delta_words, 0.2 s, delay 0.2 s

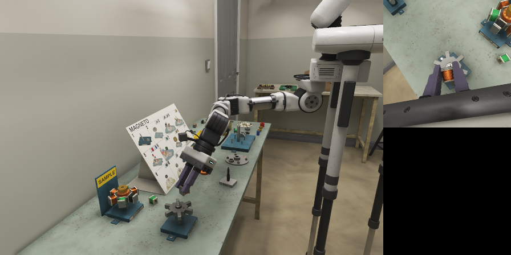R -43 413 673, -51 77 -38, -61 -1 80, 21. Base. Camera 551, -1 31 95, 100 4 0

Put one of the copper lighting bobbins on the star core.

R left 1 down 5 tipaway 0 close 21 B500500500
